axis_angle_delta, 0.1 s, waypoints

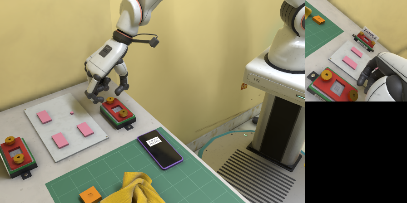R 573 -387 848, 0 0 -100, 98 -17 0, 25, tips 23 34 155, 24 99 156, 9 62 105, -14 58 91, -30 56 84. Camera 1086 258 1449, -60 -53 -60, -66 75 0

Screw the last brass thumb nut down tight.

position: -0.2 0.0 1.6; rotation: 0.02 0.59 0.81 0.7; gripper: 3.0; thumb: -0.2 -0.6 0.6; index: -0.2 0.6 0.6; middle: 0.0 0.0 0.0; ring: 0.0 0.0 0.2; little: 0.0 0.1 0.0
